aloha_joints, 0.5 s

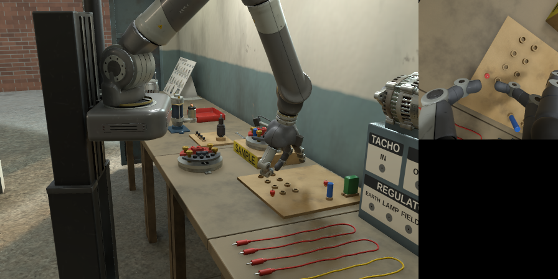R joints 24 42 27 119 -21 36 -49, 482 48 895, -13 21 -97, 68 73 6, 24, tips 0 -25 158, 30 125 157, 0 22 160, -30 125 157. Torso joints 844. Base. Camera 256 -1108 1353, 2 96 -29, 100 -3 -1
[0.425, 0.725, 0.466, 2.081, -0.358, 0.632, -0.862, 0.16, 0.000, -0.025, 0.158, 0.030, 0.125, 0.157, 0.000, 0.022, 0.160, -0.030, 0.125, 0.157, 0.844, 0.000, 0.000, 0.000]

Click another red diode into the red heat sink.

[0.102, 0.642, 0.237, 2.179, -0.508, 0.422, -0.464, 0.16, 0.000, -0.024, 0.158, 0.030, 0.124, 0.157, 0.000, 0.023, 0.160, -0.030, 0.124, 0.157, 0.844, 0.000, 0.000, 0.000]
